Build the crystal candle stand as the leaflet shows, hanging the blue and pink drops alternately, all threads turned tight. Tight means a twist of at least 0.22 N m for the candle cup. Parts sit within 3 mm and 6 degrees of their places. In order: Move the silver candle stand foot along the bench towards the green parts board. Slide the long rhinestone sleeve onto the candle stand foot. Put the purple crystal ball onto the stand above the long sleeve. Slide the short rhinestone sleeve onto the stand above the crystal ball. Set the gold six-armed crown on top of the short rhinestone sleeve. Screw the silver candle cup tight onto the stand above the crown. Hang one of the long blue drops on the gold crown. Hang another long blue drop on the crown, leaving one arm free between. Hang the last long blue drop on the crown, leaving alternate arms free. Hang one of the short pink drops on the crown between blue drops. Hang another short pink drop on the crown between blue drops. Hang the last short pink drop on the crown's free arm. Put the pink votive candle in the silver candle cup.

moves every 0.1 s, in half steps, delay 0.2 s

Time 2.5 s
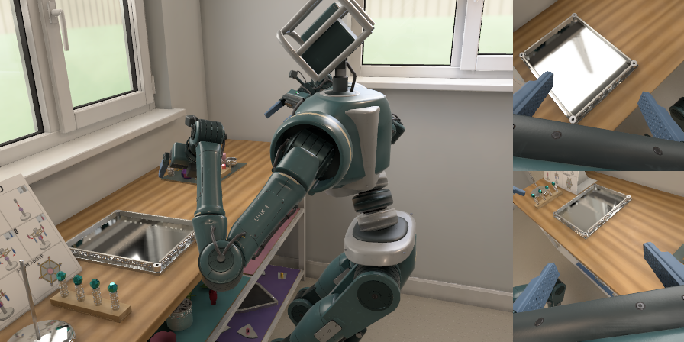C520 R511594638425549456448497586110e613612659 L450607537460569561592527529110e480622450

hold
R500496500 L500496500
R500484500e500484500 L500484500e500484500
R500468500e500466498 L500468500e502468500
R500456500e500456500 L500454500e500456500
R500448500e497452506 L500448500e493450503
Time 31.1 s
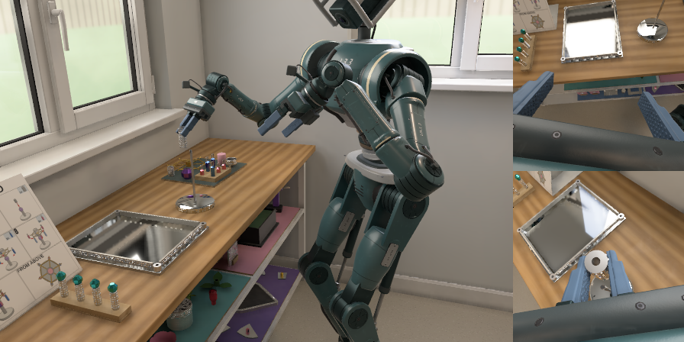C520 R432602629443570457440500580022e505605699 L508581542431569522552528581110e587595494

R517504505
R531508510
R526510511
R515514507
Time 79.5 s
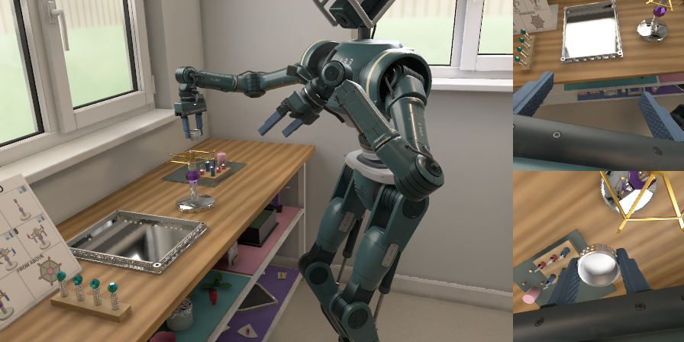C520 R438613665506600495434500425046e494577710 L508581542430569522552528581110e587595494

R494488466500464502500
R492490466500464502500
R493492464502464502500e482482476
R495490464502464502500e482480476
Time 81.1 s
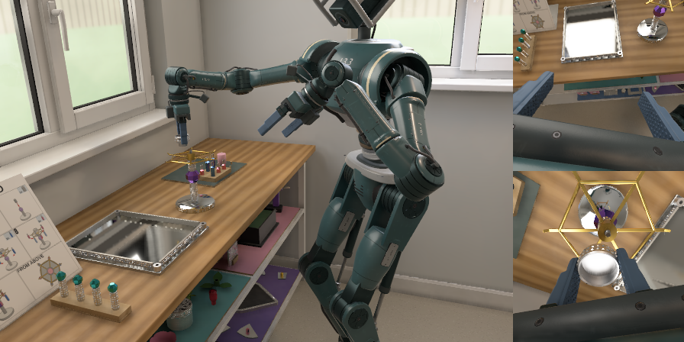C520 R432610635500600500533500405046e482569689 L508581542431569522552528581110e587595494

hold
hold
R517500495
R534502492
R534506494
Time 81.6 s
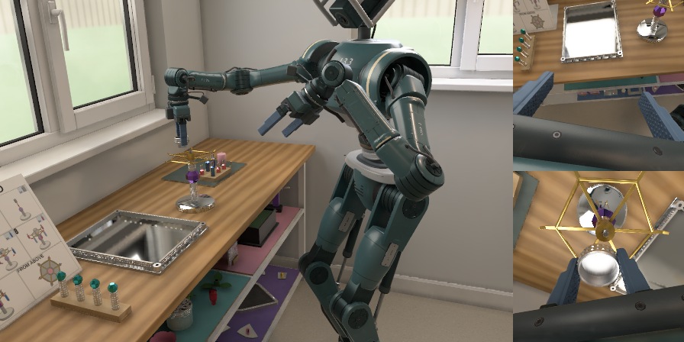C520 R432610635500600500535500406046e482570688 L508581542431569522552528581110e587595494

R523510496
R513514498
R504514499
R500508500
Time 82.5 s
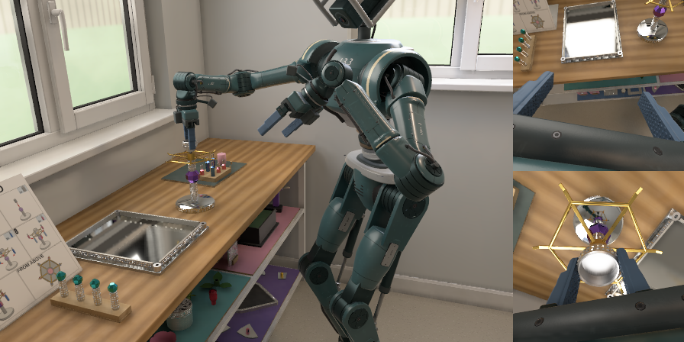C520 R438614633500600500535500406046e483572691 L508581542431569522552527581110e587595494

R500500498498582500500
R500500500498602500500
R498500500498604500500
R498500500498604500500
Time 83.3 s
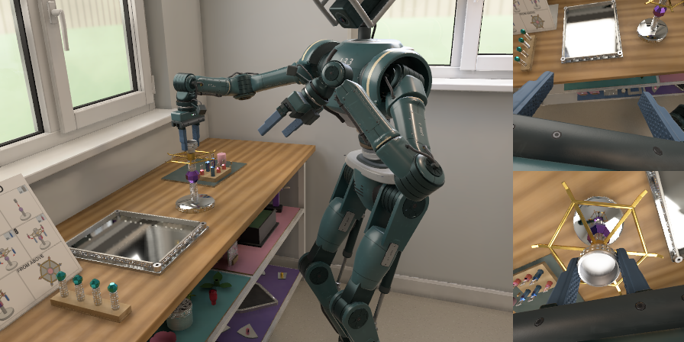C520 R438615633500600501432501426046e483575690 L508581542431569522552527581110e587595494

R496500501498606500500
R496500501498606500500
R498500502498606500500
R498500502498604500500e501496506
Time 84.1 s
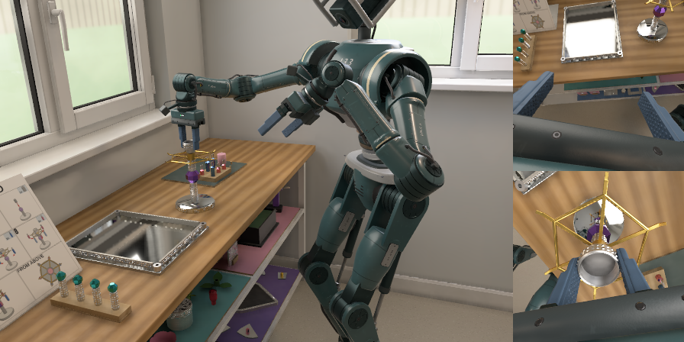C520 R438615633500600500426500567046e484577689 L508581542430569522552527581110e587595494

R500500502500604500500e499492506
R500500502500604500500
R499500504498604500500
R499500504498606500500
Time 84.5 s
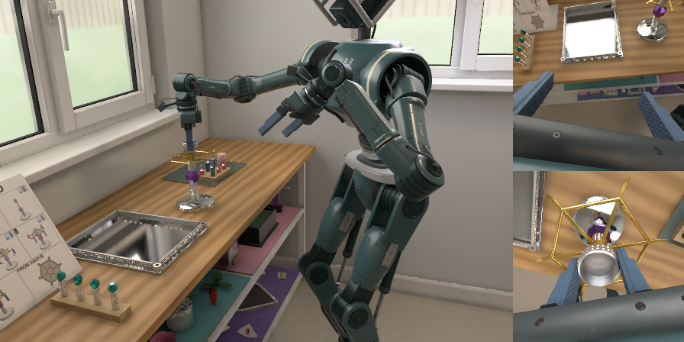C520 R438615633500600501496499600046e484576689 L508581542430569522552528581110e587595494

R501500504498604500500e500494508
R502500502498606500500
R502500502498606500500
R502500502498606500500
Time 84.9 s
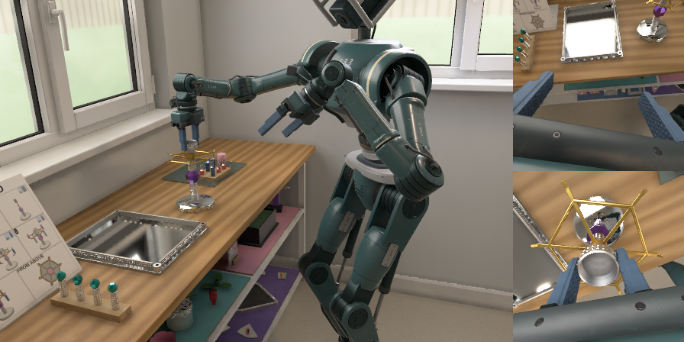C520 R438615633500600500567500574046e484577690 L508581542431569522552527581110e587595494

R502500502498602500500
R502500502500588500500
R500500502500572500500
R500500502498542500500
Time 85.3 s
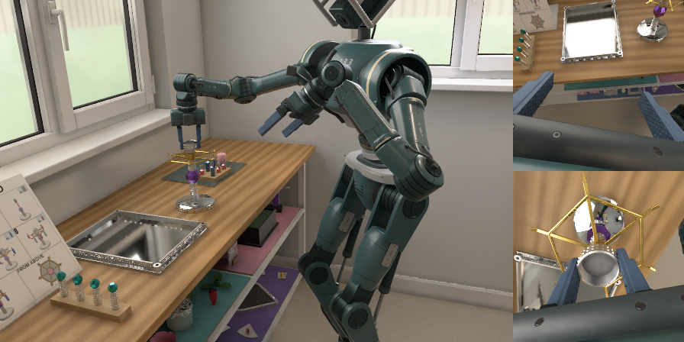C520 R438615633500600500600500505046e484578689 L508581542431569522552527581110e587595493

R502500502498514500500
hold
hold
R502500502500500500516
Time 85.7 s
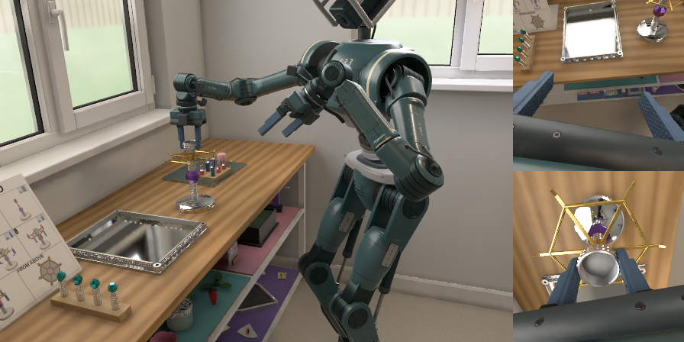C520 R438615633500600500596500471046e484579689 L508581542431569522552527581110e587595493

hold
hold
R500500500
R500500500500492500500
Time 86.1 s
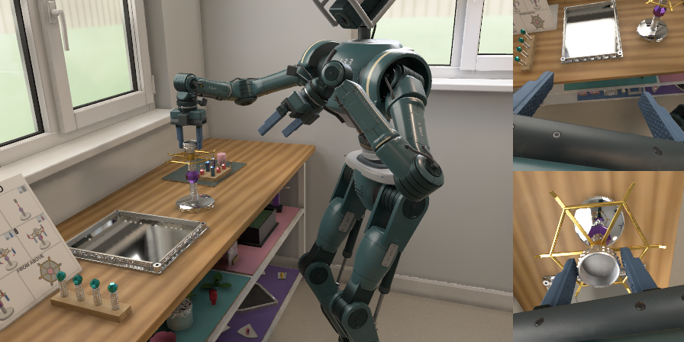C520 R438615634499600500596501471060e484579689 L508581542431569522552528581110e587595493

R498500500500456500500
R498500498500418500500
R498500498500402500500
R500500500500398500500
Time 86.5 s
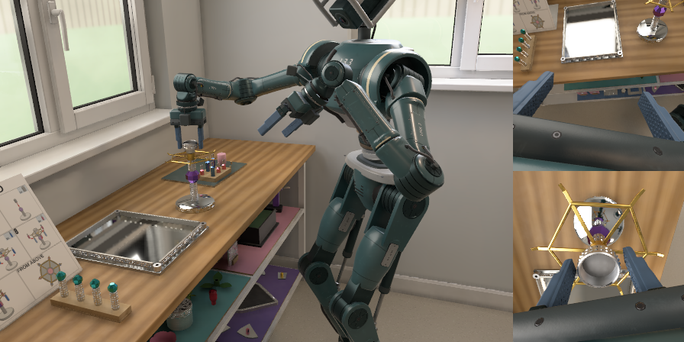C520 R438615633500600500599500485062e484579689 L508581542431569522552528581110e587595494

R500500500500398502500
R500500500500396502500
R500500500500396500500
R498500500500398500500
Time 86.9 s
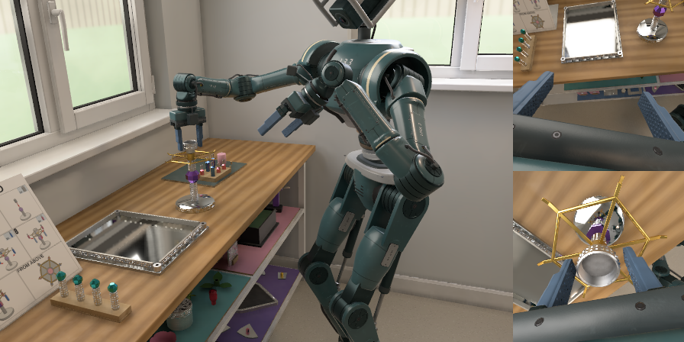C520 R438615633500600500577500564062e484576690 L508581542431569522552528581110e587595493

R498500498500396502500
R500500498500398502500
R500500500502398500500
R500500500500398500500
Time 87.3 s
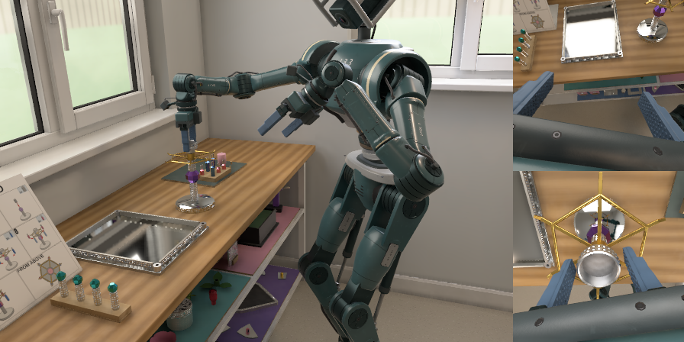C520 R438615633500600500509500600062e483574691 L508581542431569522552528581110e587595493

R500500498500396500500
R500500500500398502500
R500500498500398502500
R500500498500398500500
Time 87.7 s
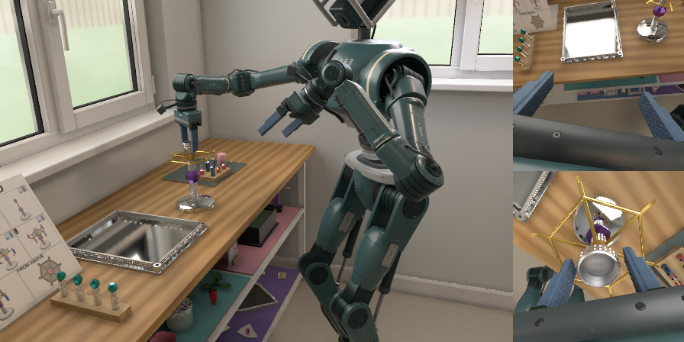C520 R438615633500600500438500578062e483572691 L508581542431569522552528581110e587595493

R500500498500398500500
R500500500500396500500
R500498500500396500500
R500500498500398500500
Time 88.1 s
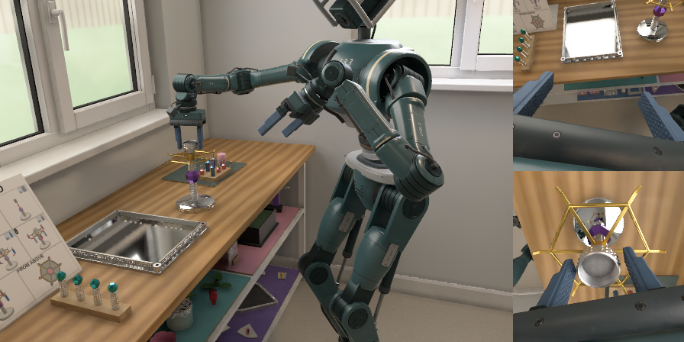C520 R438615633500600500403500522062e483570691 L508581542431569522552527581110e587595493

R502500498500398502500
R502500500500398502500
R502500502500398500500
R500500500500396500500
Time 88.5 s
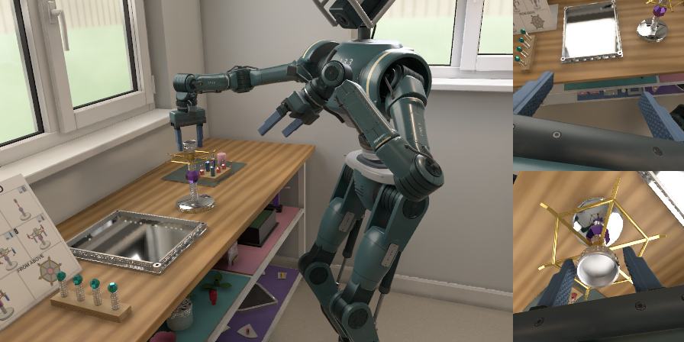C520 R438615633499600500420500440062e483569692 L508581542431569522552527581110e587595493

R500500500500396500500
R502500500500396500500
R502500502500398500500
R500500502500400500500
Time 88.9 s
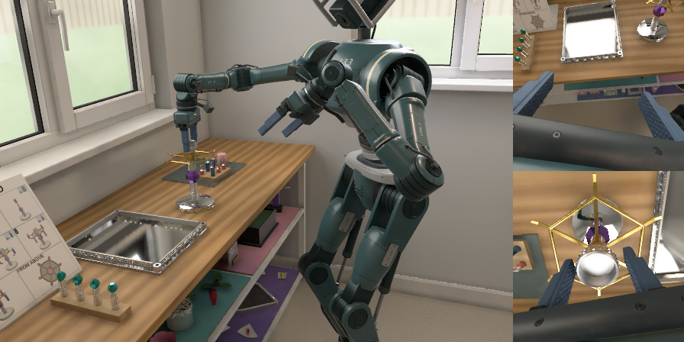C520 R438615633500600500485500401062e482567692 L508581542431569522552527581110e587595493

R500500500500412502500
R500500500500428502500
R500500500502460500500
R500500500
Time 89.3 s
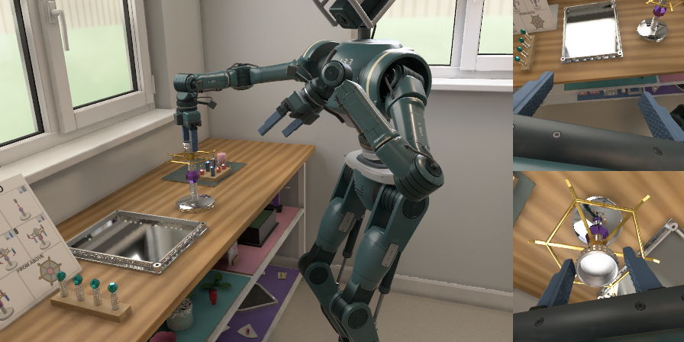C520 R438615633500600500552500415062e482566693 L508581542431569522552527581110e587595494

R500500500500498500500
R500500500500500500460
R500500500500500500460
R500500500500500500460
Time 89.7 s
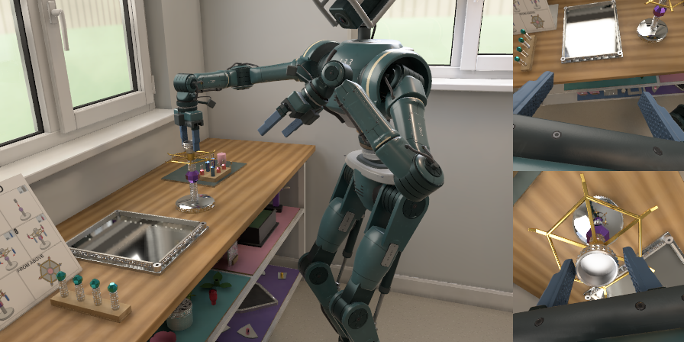C520 R438615633500600500562500421062e482566692 L508581542431569522552527581110e587595493

R500500500500500500460
R502500498500500500490
R502500498500500500490
R502500498500508500490
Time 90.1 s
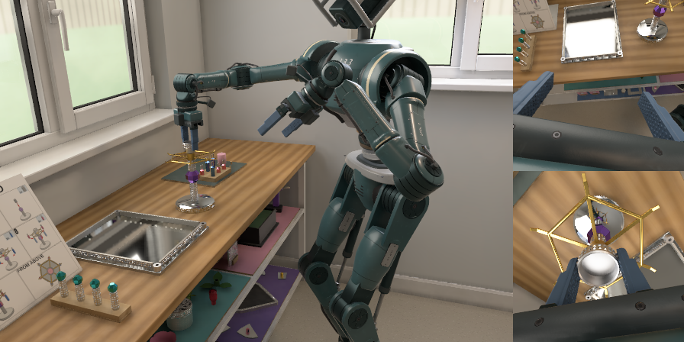C520 R438615633499600500562501421047e482566692 L508581542431569522552528581110e587595493

R502500498500546500500
R503500496498586500500
R503500496498604500500
R501500496498610500500
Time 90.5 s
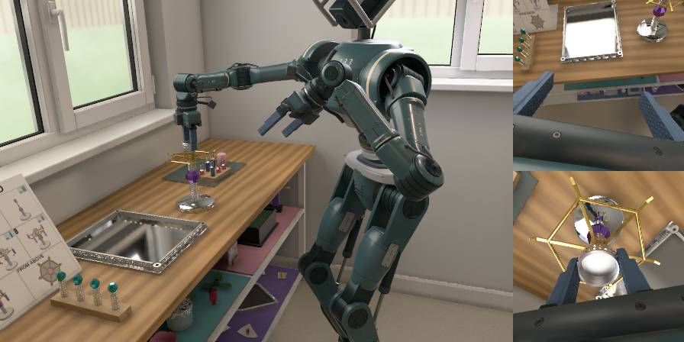C520 R438615633499600500542501409047e482566692 L508581542431569522552527581110e587595493

R501500496498610500500
R501500496498612500500
R501500496498610500500
R499500496498610500500
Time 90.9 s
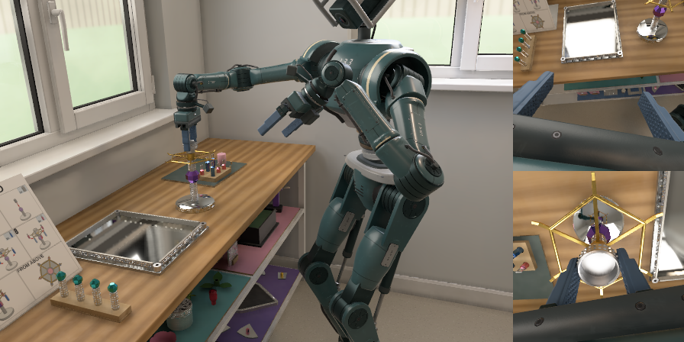C520 R438615633500600501463500407047e482567692 L508581542431569522552528581110e587595493

R498500498498610500500
R498500498498612500500
R498500498498610500500
R498500498498608500500
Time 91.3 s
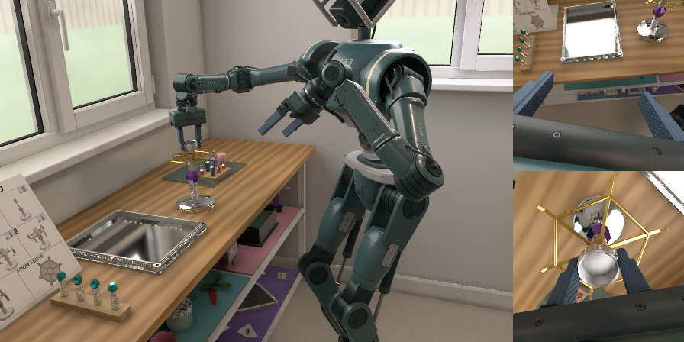C520 R438615633500600501407500464047e483569691 L508581542431569522552528581110e587595494

R498500498498608500500
R498500500498610500500
R498500500498610500500
R498500500498610500500
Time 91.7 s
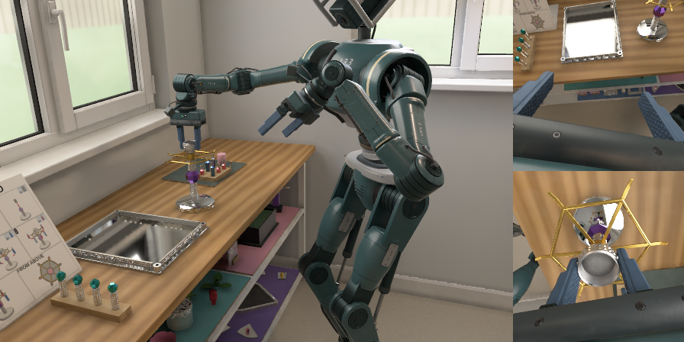C520 R438615633500600501410500544047e483570691 L508581542430569522552528581110e587595493

R498500500498610500500
R498500500498610500500
R498500502498610500500
R500500502498608500500
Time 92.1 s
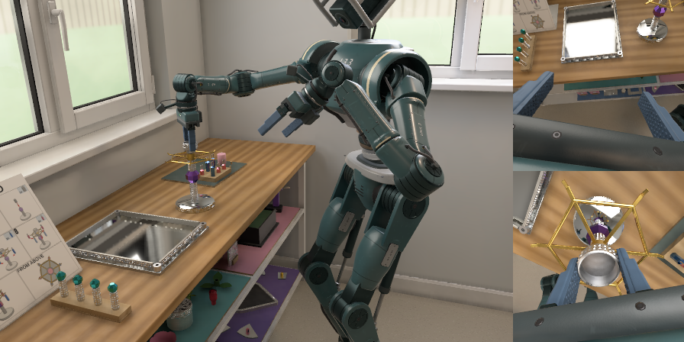C520 R438615633500600500470500596047e483572691 L508581542430569522552528581110e587595493

R500500502498610500500
R500500502498610500500
R500500502498610500500
R500500502498610500500
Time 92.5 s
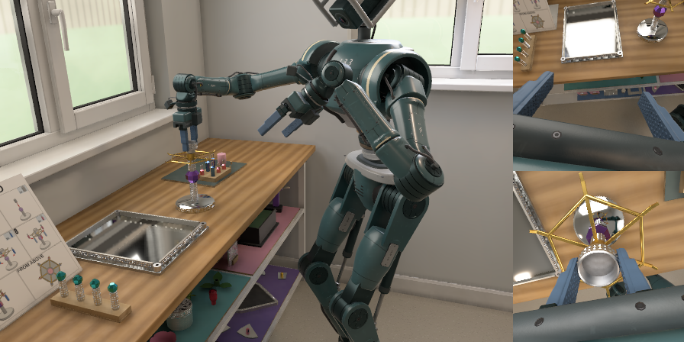C520 R438615633500600501550500587047e483574690 L508581542431569522552527581110e587595493

R500500500498610500500
R500500500498606500500
R500500500498592500500
R500500500500574500500
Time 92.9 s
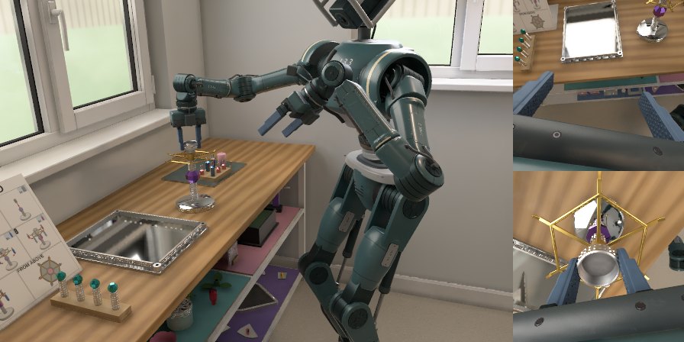C520 R438615633500600500597500523047e484576690 L508581542431569522552527581110e587595493

R500500500500542500500
hold
R500500500500502500500
hold
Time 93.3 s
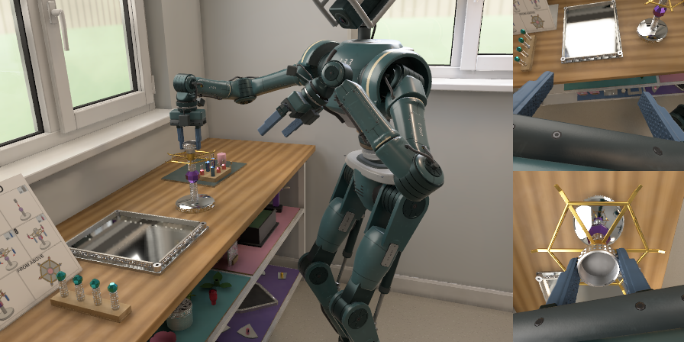C520 R438615633500600500598500479047e484578689 L508581542431569522552528581110e587595493

R500500500500500500515
hold
hold
hold
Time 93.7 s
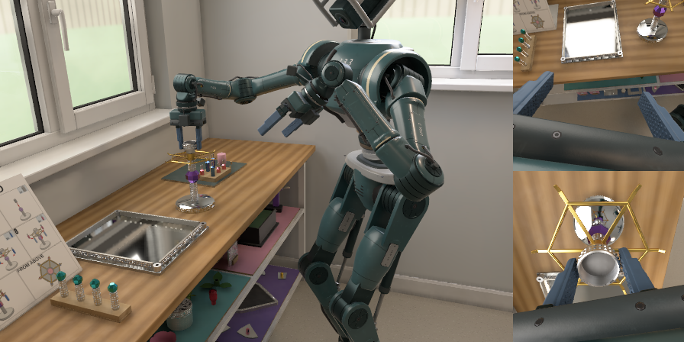C520 R438615633500600500598500479056e484578689 L508581542431569522552528581110e587595493

R500500500500492500500
R500500500500454500500
R500500500500414500500
R500500502500396502500
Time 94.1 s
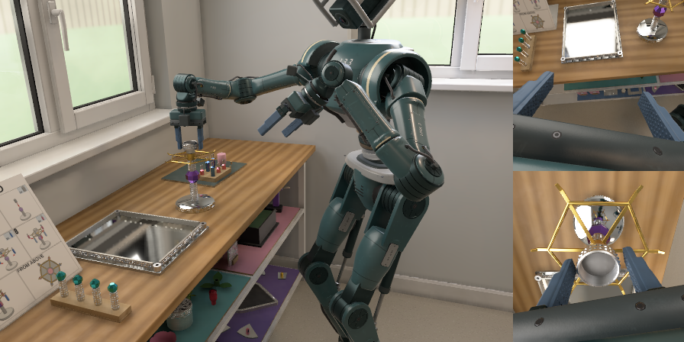C520 R438615633500600500599500485062e484578689 L508581542431569522552527581110e587595494

R498500502500392502500
R498500500500390500500
R498500498500390500500
R500500498500390500500
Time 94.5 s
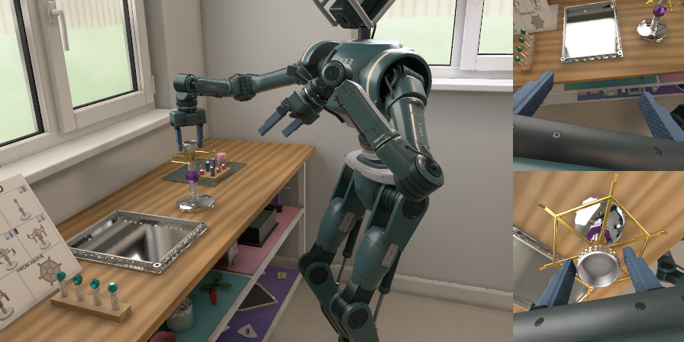C520 R438615633500600500581500558062e484576690 L508581542431569522552528581110e587595493

R500500500500390502500
R500500500500392502500
R500498500500392500500
R500500498502392500500
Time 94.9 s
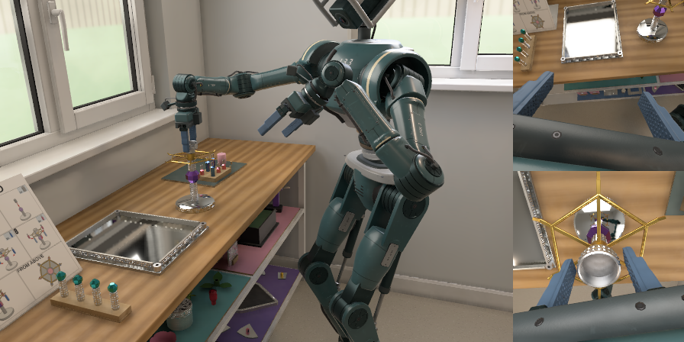C520 R438615633500600500512500599062e483573691 L508581542431569522552528581110e587595493

R498500498500392502500
R500500498500390502500
R500500500500390500500
R500500498500392500500
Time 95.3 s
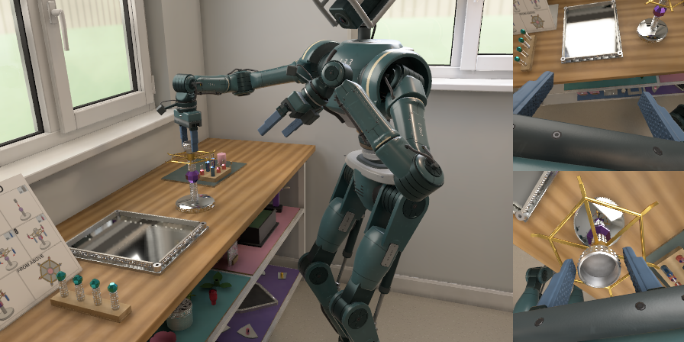C520 R438615633500600500444500583062e483571691 L508581542431569522552527581110e587595493

R500500498500392500500
R502500500500390500500
R502500500500390500500
R500500498500392502500
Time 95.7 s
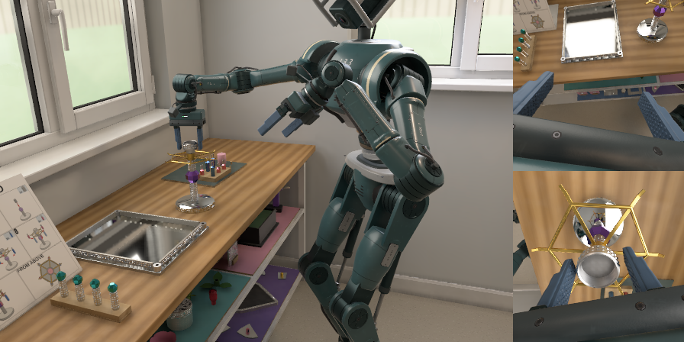C520 R438615633500600500400500505062e483570691 L508581542431569522552528581110e587595493

R500500498500392502500
R502500500500392500500
R502500500500392500500
R500500500500392500500
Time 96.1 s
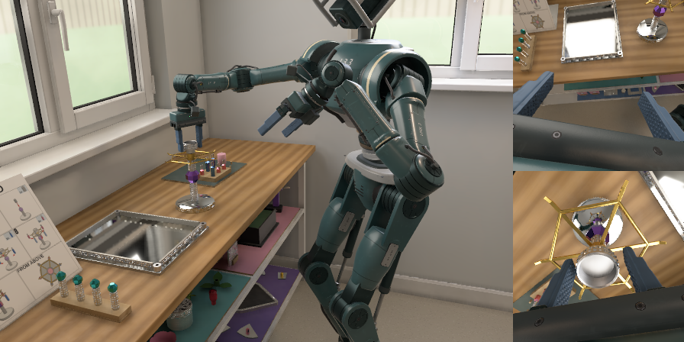C520 R438615632499600500428500431062e482568692 L508581542431569522552528581110e587595493

R500500502500390500500
R502500502500392500500
R502500502502394500500
R500500500502408500500
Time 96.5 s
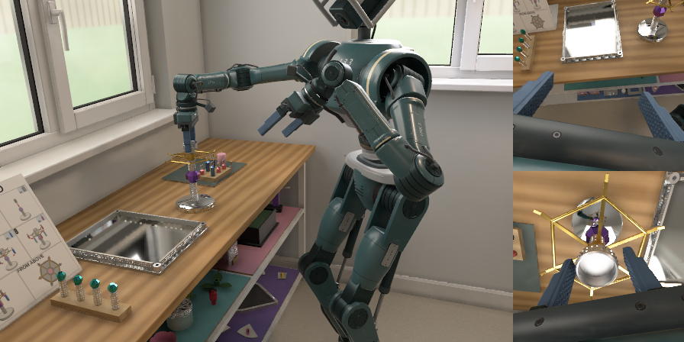C520 R438615633500600500501500400062e482567692 L508581542431569522552527581110e587595494

R500500500500426500500
R500500500498458500500
R500500500500486500500
hold
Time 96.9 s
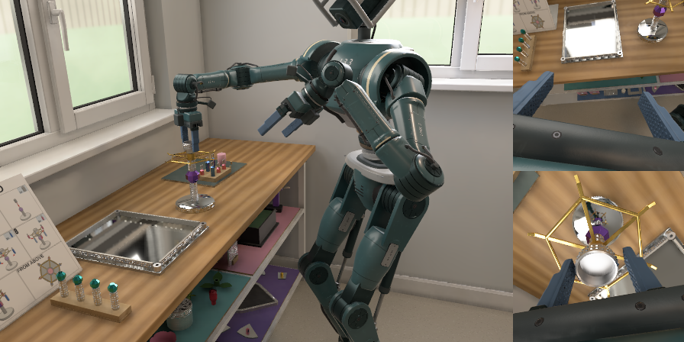C520 R438615633500600500559500420062e482566692 L508581542431569522552527581110e587595493

R500500500500500500460
R500500500500500500460
R500500500500500500460
R500500500500500500460
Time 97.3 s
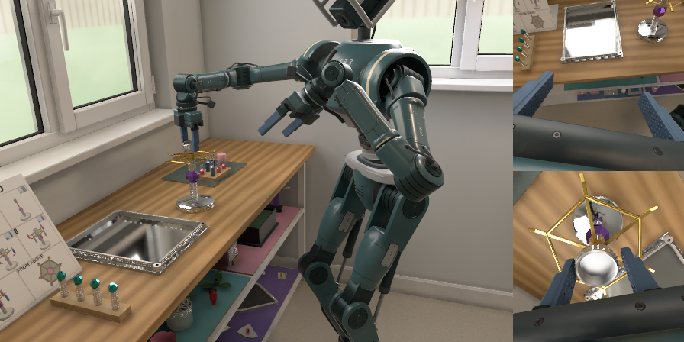C520 R438615633500600500562500421057e482566692 L508581542431569522552527581110e587595493

R502500498500500500490
R502500498500500500490
R502500498500508500490
R503500496500546500500
R503500496500586500500
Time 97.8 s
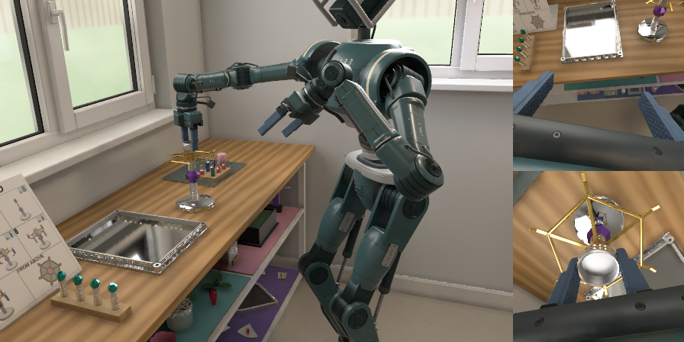C520 R438615633500600500562500421046e482566692 L508581542431569522552528581110e587595493

R503500496500606500500
R501500496500610500500
R501500496500610500500
R501500496498610500500
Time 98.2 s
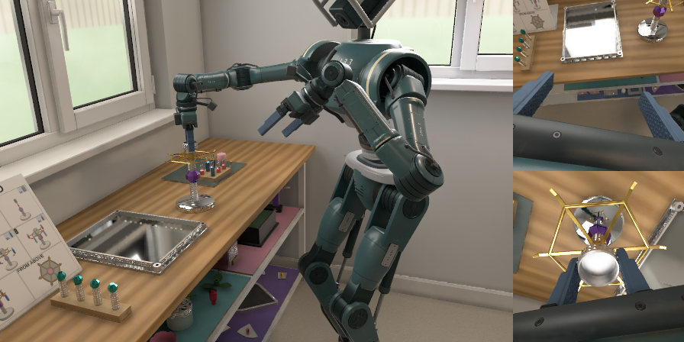C520 R438615633500600500513500401046e482566692 L508581542431569522552528581110e587595493

R501500496498612500500
R499500496500610500500
R499500496498610500500
R499500496498610500500
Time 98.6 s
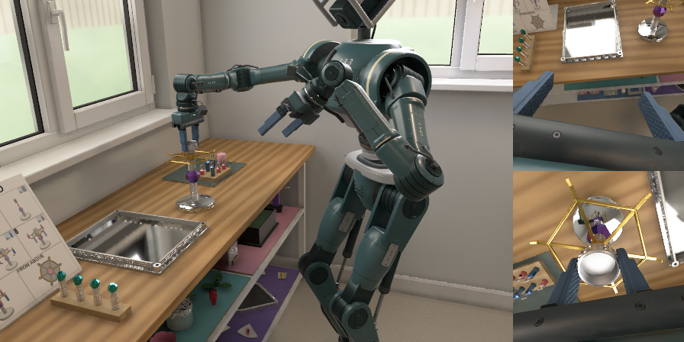C520 R438615633500600501436500423046e482568692 L508581542431569522552528581110e587595494

R499500496498610500500
R498500498498610500500
R496500497498610500500
R496500497498612500500
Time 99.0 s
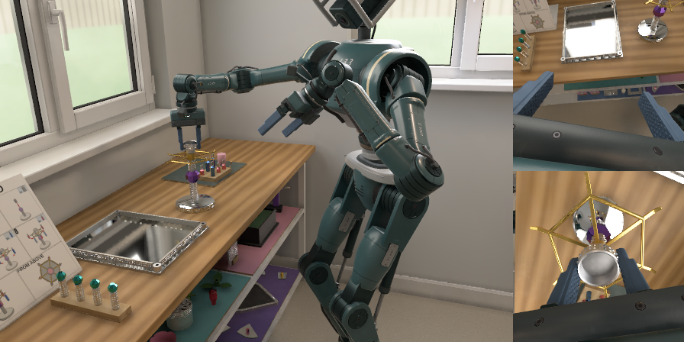C520 R438615633500600501400500494046e483569692 L508581542430569522552528581110e587595494

R496500497498610500500
R496500499498610500500
R498500500498610500500
R498500500498612500500
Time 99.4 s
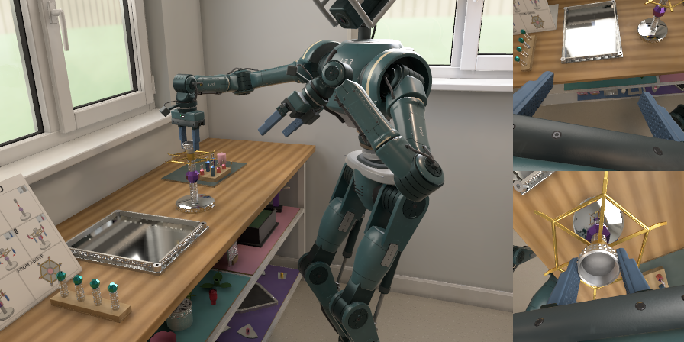C520 R438615633500600501421499561046e483571691 L509581542430569522552528581110e587595493

R498500500498610500500
R498500500498610500500
R498500502498610500500
R498500502498610500500
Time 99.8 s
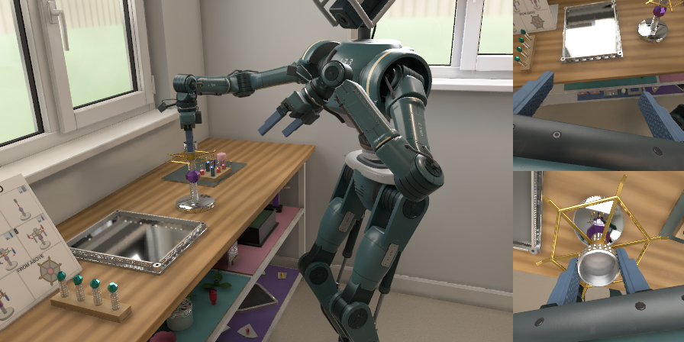C520 R438615633500600501501499600046e483573691 L508581542430569522552528581110e587595493

R498500502498608500500e505518497
R500500500498610500500
R500500500498610500500
R500500500498608500500
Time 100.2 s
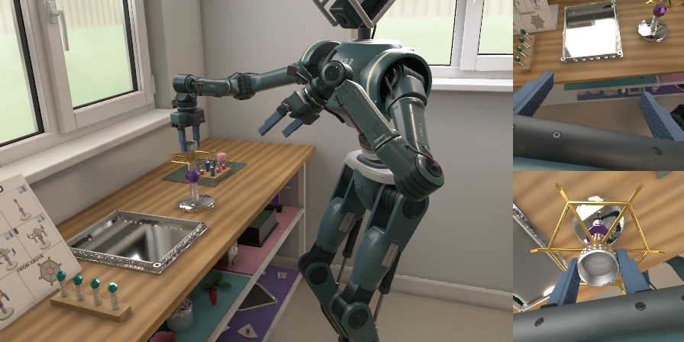C520 R438615633500600501566499575046e484575690 L508581542431569522552527581110e587595494

R500500500498594500500
R500500500498572500500
R500500500498544500500
hold
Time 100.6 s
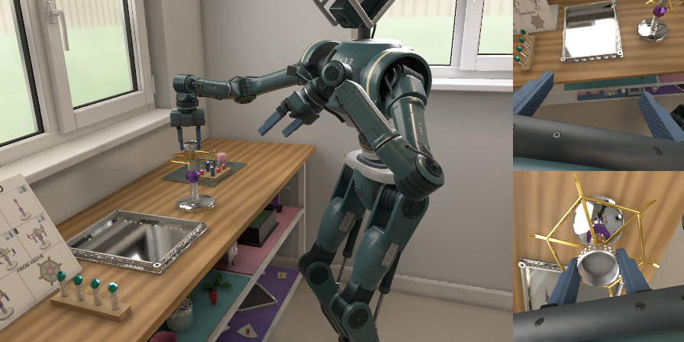C520 R438616633500600501600500498046e484578689 L508581542431569522552527581110e587595494

hold
hold
R500500500498500502516
hold
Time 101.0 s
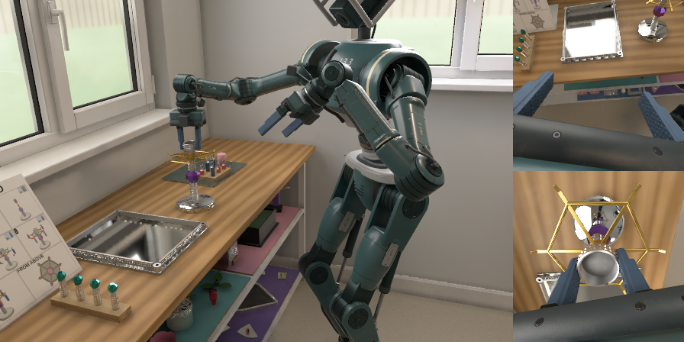C520 R438616633500600501598500478046e484579688 L508581542431569522552527581110e587595494

hold
hold
R500500500500474500500
R500500500502432500500
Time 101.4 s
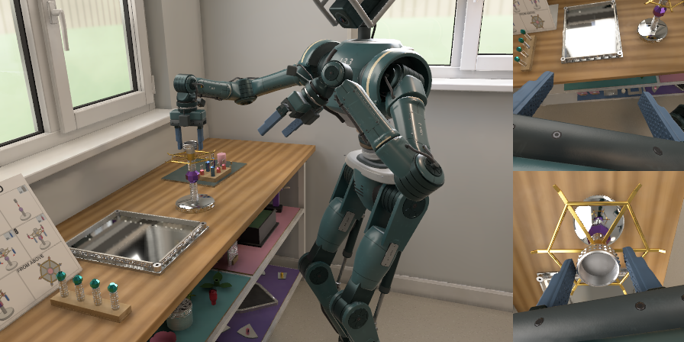C520 R438616633499600500598501478062e484579689 L508581542431569522552528581110e587595494

R500500500502402500500
R500500500500392500500
R498500502500392500500
R498500500500390500500
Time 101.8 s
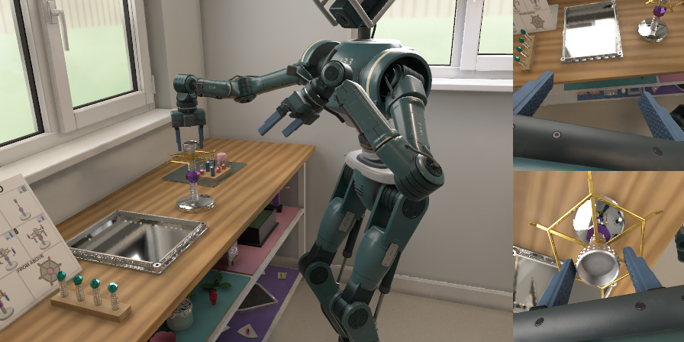C520 R438616633500600500595500531062e484577689 L508581542431569522552527581110e587595494

R498500500500390500500
R500500498500390502500
R500500498500392502500
R500500500500390500500
